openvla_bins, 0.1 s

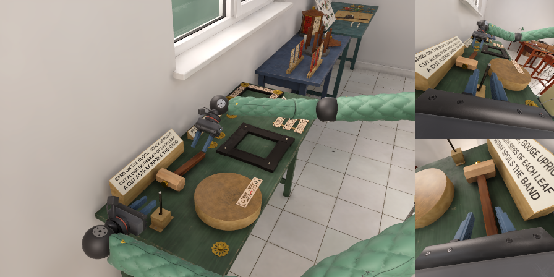R -37 37 1407, -43 89 -15, -82 -32 47, 48. L -191 204 1037, 48 -35 80, 87 28 -41, 26. Base. Camera 1688, -1 -82 -57

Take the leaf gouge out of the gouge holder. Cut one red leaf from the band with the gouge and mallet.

128 128 128 128 128 128 112 129 129 130 128 128 128 60 128 128 128
